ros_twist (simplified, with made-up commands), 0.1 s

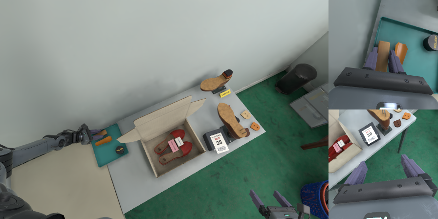R 290 -406 1078, 62 23 -75, 31 -95 -4, 94. L 302 509 836, 50 -40 -77, -63 -78 0, 32. Base. Head 20 66. Camera 216 20 1790, 38 14 -91, 34 -94 0

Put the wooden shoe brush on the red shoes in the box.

right_twist: {linear: {x: 0.000, y: 0.000, z: 0.000}, angular: {x: 0.00, y: 0.00, z: 0.00}}
right_gripper: {position: 0.094}
left_twist: {linear: {x: 0.000, y: -0.001, z: 0.088}, angular: {x: 0.00, y: 0.00, z: 0.00}}
left_gripper: {position: 0.030}
cmd_vel: {linear: {x: 0.000, y: 0.000}, angular: {z: 0.00}}
head: {pan: 0.00, tilt: 0.00}
